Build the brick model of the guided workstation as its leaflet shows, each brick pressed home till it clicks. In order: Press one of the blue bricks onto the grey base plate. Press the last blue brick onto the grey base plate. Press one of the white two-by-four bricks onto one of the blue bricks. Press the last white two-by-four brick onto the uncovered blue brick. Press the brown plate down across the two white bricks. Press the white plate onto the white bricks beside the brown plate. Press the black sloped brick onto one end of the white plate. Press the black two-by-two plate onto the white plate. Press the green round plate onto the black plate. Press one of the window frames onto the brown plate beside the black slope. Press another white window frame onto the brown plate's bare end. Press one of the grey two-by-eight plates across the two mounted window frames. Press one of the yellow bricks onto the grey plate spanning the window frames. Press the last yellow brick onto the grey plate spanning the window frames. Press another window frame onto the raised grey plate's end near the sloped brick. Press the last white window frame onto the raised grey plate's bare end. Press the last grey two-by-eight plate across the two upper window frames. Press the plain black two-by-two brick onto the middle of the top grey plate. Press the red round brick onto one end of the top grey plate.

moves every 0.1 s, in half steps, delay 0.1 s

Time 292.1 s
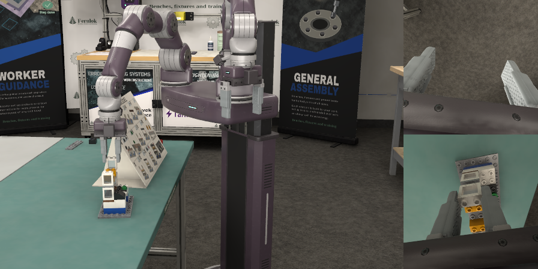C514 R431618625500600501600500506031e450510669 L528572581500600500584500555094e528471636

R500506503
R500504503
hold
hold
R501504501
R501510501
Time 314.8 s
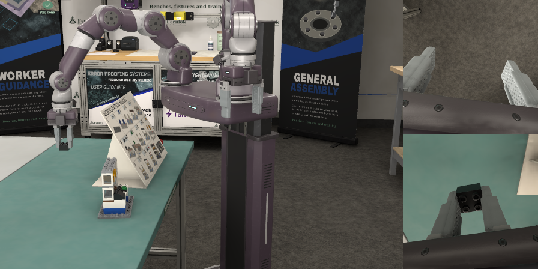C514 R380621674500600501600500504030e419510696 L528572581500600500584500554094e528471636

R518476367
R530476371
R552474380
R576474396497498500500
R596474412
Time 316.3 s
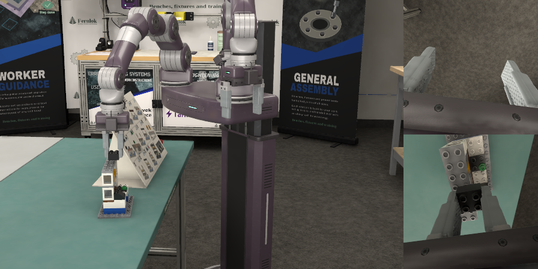C514 R435610611500600500600500506030e453512664 L528572581500600500584500554094e528471636

hold
hold
hold
hold
R500498506
hold
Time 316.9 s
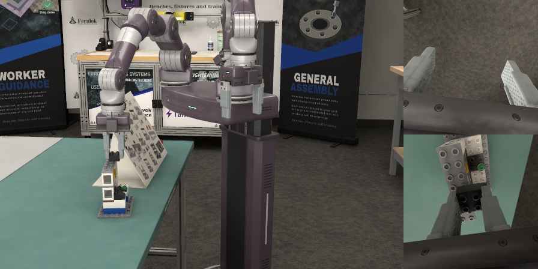C514 R436611611500600500600500506030e454512664 L528572581500600500584500555094e528471636

hold
hold
R500504503
R499510501
R499512501501500499500
R500508503
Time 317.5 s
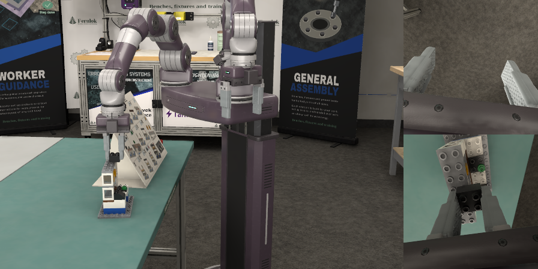C514 R436612611500600500600500506030e453513664 L528572581500600500584500555094e528471636

R500504503
R500504503
hold
hold
hold
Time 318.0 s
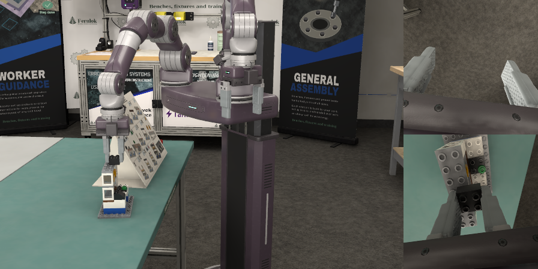C514 R435614611501600501600499506030e453514663 L528572581500600500584500555094e528471636

R501506501
R501510501499502501500
R501512501
R500512503500500500500
hold
hold
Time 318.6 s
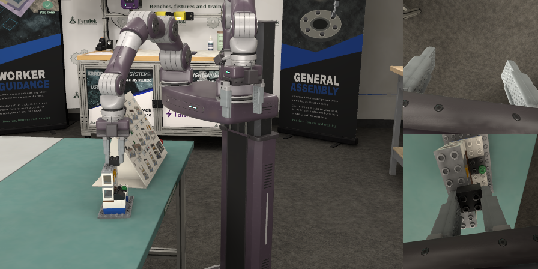C514 R435614611500600501600500505030e453515663 L528572581500600500584500554094e528471636

R500508503
R500502503
hold
hold
hold
R500502503500500500510
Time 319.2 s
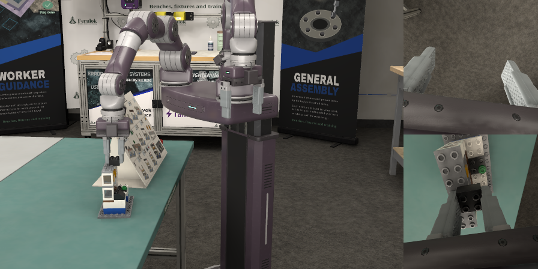C514 R435614611500600501600500505030e453515663 L528572581500600500584500555094e528471636

hold
hold
hold
R502478504
R500442506
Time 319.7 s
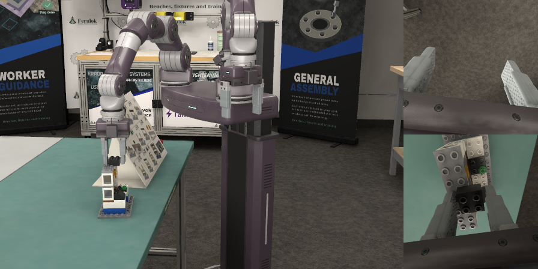C514 R435615611500600501600500505040e453515663 L528572581500600500584500555094e528471636

R497412521497502500500
R490396550
R484398580500504500500
R481410604503506500500
R478428620503506500500
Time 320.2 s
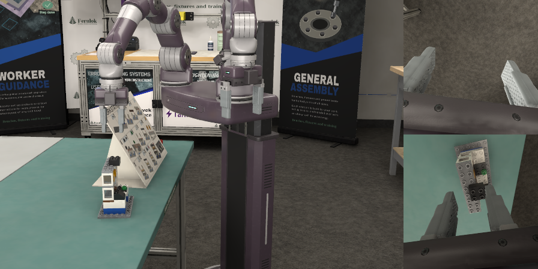C514 R433591623499600499600501503040e454497675 L528572581500600500584500555094e528471636

R477444627503508500500
R477452633503508500500
R480460636504506498500
R481464640504506498500
R483470641503508500500
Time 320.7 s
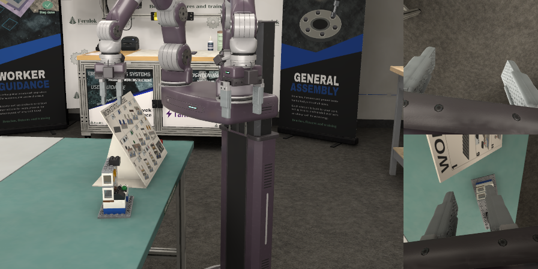C514 R427577657500600499600500497040e458479701 L528572581500600500584500555094e528471636

R484474640503508500500e526458578 Le500502500
R486478641503508500500
R487484642504508501500
R493488642506508500500
R496490642506510500500
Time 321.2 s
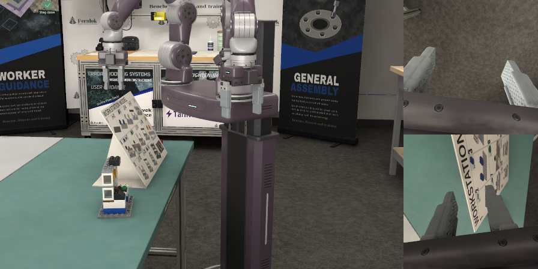C514 R423571694500600498599500490040e467470723 L528572581500600500584500555094e528471636

R497494643504510501500
R501498644504508501500
R507502641506508500500
R510508641506508500500
R514516642504508498500
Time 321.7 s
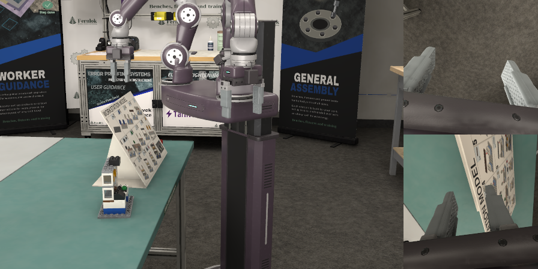C514 R424571732499600498598500482040e477468729 L528572581500600500584500555094e528471636

R521526638504510498500
R528534636507510498500
R536546630507508498500
R543558622506508500500
R549572609504508498500
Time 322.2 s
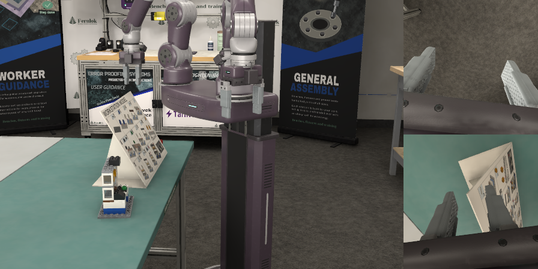C514 R431580767499600498597500474040e467470736 L528572581500600500584500555094e528471636

R554586598504506498500
R558598582506506500500
R560608565506506500500
R558616550504506498500
R554622536504506498500
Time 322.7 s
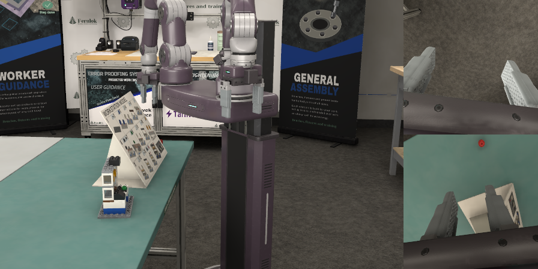C514 R445605789499600498595500468040e458482762 L528572582500600500584500555094e528471636

R545620522504506498500
R535606512504506498500
R524594506
R516580501503502500500
R507562498
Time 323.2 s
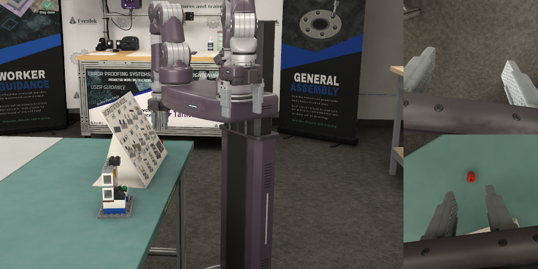C514 R455634793500600499593499464040e457506784 L528572582500600500584500555094e528471636

R501532499
R500510497
hold
hold
hold
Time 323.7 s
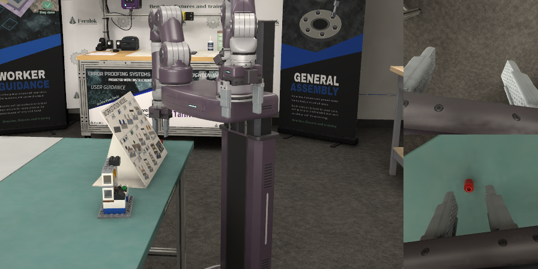C514 R455641793500600500593500464040e457514788 L528572582500600500584500554094e528471636

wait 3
R500500497
hold
hold
R499500499
R497510500
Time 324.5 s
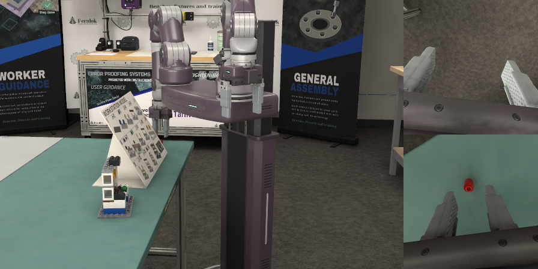C514 R455641793500600500593500464040e457514788 L528572582500600500584500555094e528471636

R497520500
R497530500
R497534500
R499526499
R501512499
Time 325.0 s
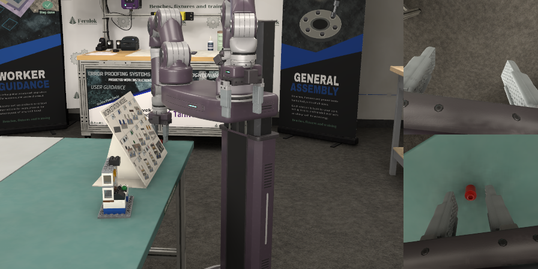C514 R455648793500600499593500464040e456520790 L528572582500600500584500555094e528471636

hold
R501500499
hold
hold
hold
R499498499500502500460
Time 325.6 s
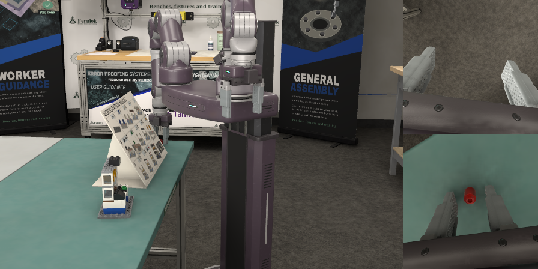C514 R455649793500600500593500464040e456522791 L528572582500600500584500555094e528471636

hold
hold
hold
R489488501
R468466503
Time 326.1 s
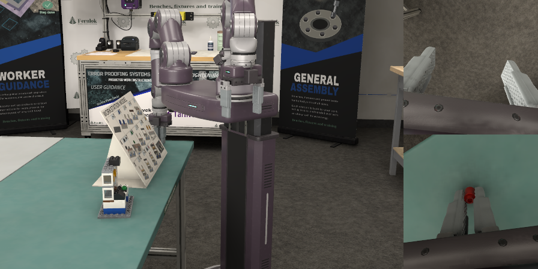C514 R454649793500600499593500463014e455522791 L528572582500600500584500555094e528471636

R435452498e447454479 Le500502500
R399450487e418454474 Le500504500
R378454473500500500500e402456462 Le500504500
R378456456e408462446 Le500504500
R381454444500502500500e425464422
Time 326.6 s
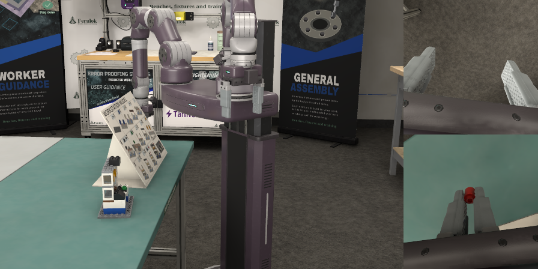C514 R431637790500600500593500463014e439511784 L528572582500600500584500554094e528471636

R386452432e439466410
R394452417
R403456404499502501500
R411458395
R424460390
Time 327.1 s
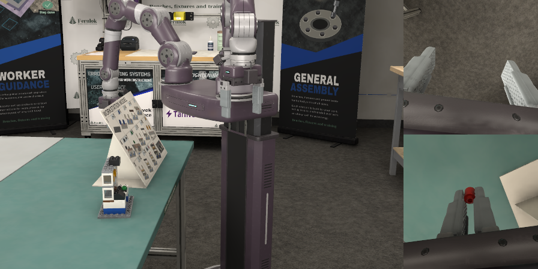C514 R403625770500600502592500461014e422502761 L528572581500600500584500554094e528472636

R431460383
R440462376496502502500
R450464371
R461466367497502500500
R472468367497502500500
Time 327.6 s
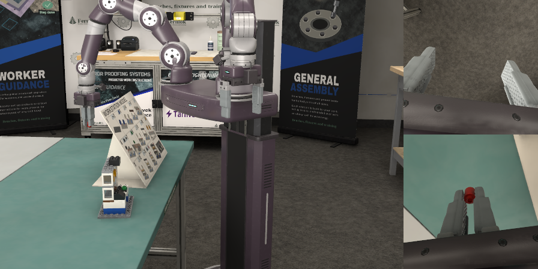C514 R387615737500600501592501460014e418496736 L528572581500600500584500554094e528472637

R478470367497502500500e506492457 Le500492494
R488472365497502500500
R497474360
R507478361497502500500
R517480362
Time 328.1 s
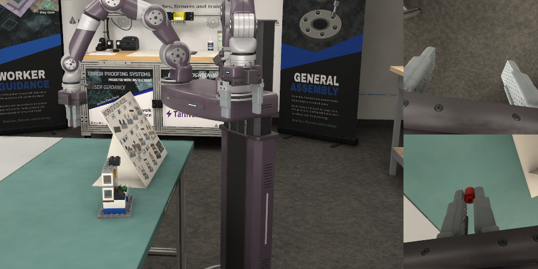C514 R382608701500600502591501459014e420493714 L528572581500600500584500554094e528471636

R526484361497502500500
R534486367
R543488369497502500500
R552490371
R562494375497502497500
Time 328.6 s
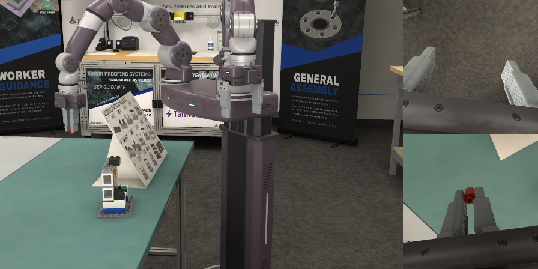C514 R391604665499600501590501457014e427495695 L528572581500600500584500554094e528471636

R572498379
R579502388497502500500
R590506395
R596510406
R597514423
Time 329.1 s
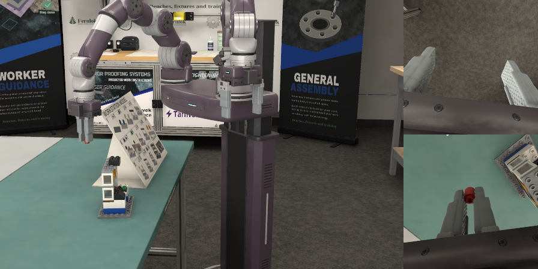C514 R411605634499600501590501456014e439499677 L528572581500600500584500555094e528471636

R584520443
R561526466497502497500
R535522486
R514510496499500499500
hold
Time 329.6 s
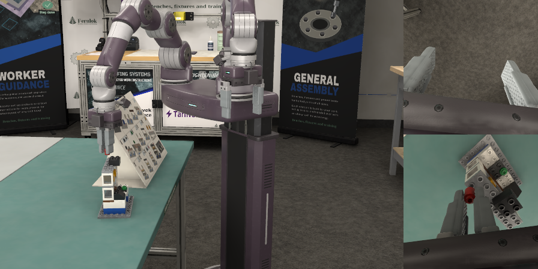C514 R427611623500600500589500455014e448504669 L528572581500600500584500554094e528471636

hold
hold
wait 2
R500498506
hold
hold
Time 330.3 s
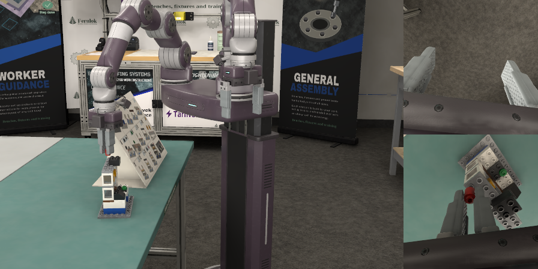C514 R428611624500600500589500455014e448504669 L528572581500600500584500555094e528471636

hold
R503502503
R504508504
R503510503
R500508503
R500504503
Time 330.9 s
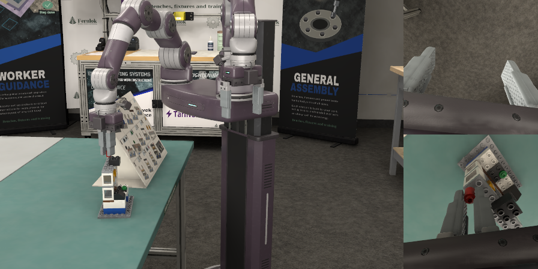C514 R428612624500600500589500455014e448505668 L528572581500600500584500555094e528471636

R500502503
hold
hold
hold
R501504501
R501510501
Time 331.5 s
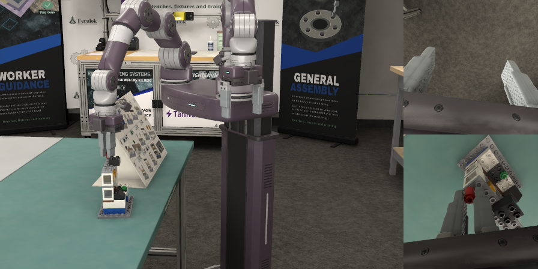C514 R428613624500600500589500455014e448506668 L528572581500600500584500555094e528471636

R500510503
R500508503
R500510503
hold
R500504503
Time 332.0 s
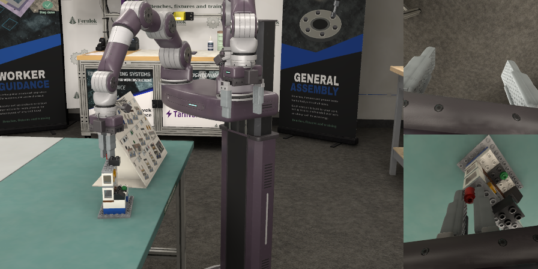C514 R428614624500600500589500455014e448507667 L528572581500600500584500555094e528471636

R500500503
hold
hold
hold
R500500503500500500530
hold
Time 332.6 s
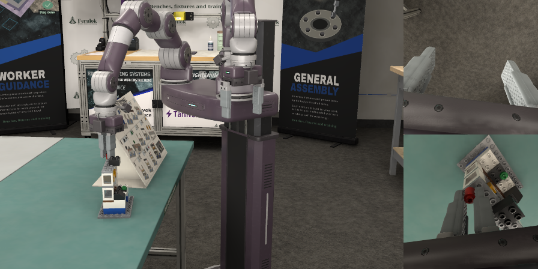C514 R428614624500600500589500455014e448506667 L528572581500600500584500555094e528471636

hold
hold
R502482504
R502452504499500501500
R503426506
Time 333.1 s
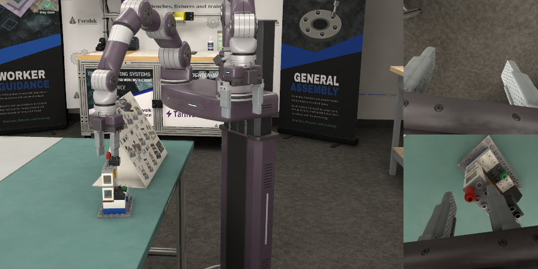C514 R428612624500600500589500455044e448506668 L528572581500600500584500555094e528471636

R506412514
R511426526
R517460537501500499500
R517486535
hold
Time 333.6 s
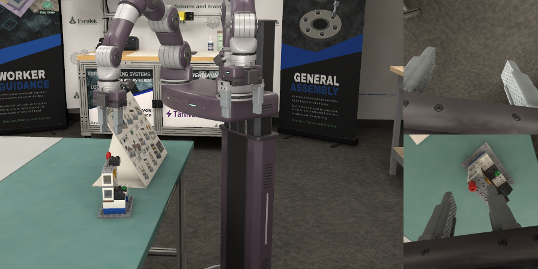C514 R431596629500600500589500455044e452492676 L528572581500600500584500555094e528471636

hold
R500500503
hold
hold
hold
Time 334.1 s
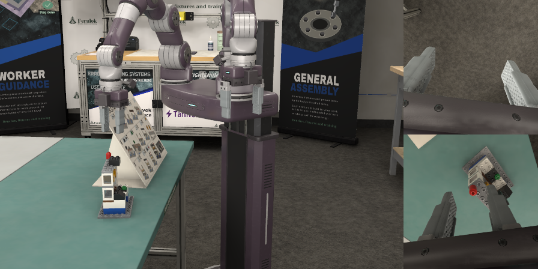C514 R432596630500600500589500455044e452491677 L528572581500600500584500555094e528471636

hold
hold
hold
hold
hold
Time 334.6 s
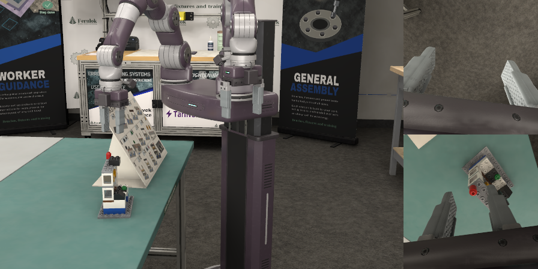C514 R432596630500600500589500455044e452491677 L528572581500600500584500555094e528471636

done
